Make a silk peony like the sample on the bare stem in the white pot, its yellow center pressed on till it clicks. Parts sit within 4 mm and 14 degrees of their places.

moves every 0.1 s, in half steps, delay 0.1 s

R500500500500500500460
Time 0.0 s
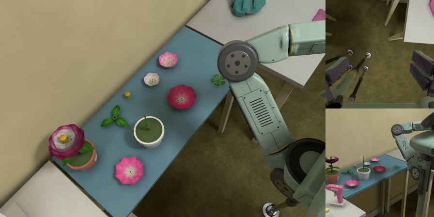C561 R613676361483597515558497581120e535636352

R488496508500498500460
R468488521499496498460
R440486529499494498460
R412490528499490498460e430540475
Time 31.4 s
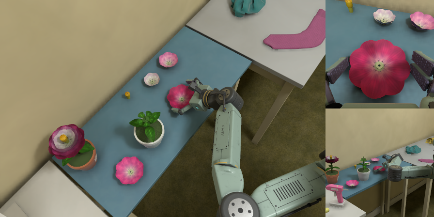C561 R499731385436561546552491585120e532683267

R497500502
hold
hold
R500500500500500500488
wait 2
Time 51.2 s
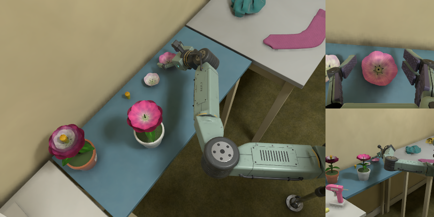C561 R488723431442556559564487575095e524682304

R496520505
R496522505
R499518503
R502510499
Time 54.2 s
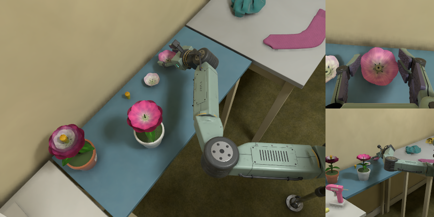C561 R487723431442556559564487575077e524683305

R498448489500494500500e504462495
R495428472500490500500
R492416455499488498500
R486416440499488498500
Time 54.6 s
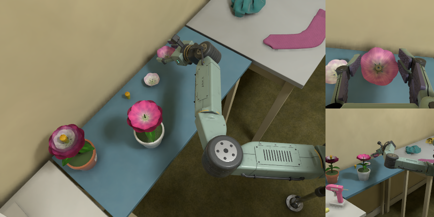C561 R486711427439556556560487579077e525677303

R486422430500488500500
R483430425498486501500
R483434417498484501500e519454446
R484440415500484500500
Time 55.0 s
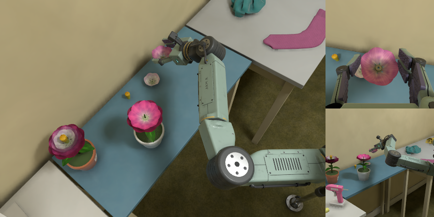C561 R484696413434556551553487584077e528667292

R481444411499484498500
R479448408499484498500
R480452410500484500500
R480456405500482500500e521496442
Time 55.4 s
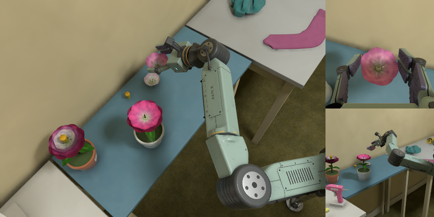C561 R479682392428556541542487590077e532660279

R481460404500482500500e516514446
R479462401500484500500e521510442
R479466401499486498500
R480472398497484499500
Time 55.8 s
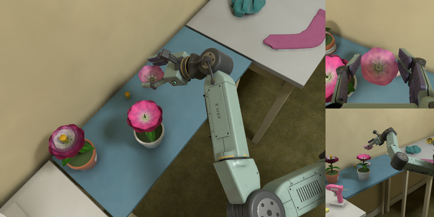C561 R475673371424556533531487594077e537660266

R479480396498484501500
R479494401500488500500
R482510409500490500500
R488526438500492500500
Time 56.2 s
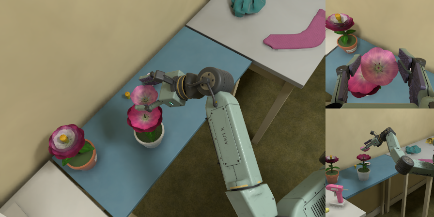C561 R471670348421556525521487597077e545661252

R494536473500494500500
R498524494
R499508498
hold
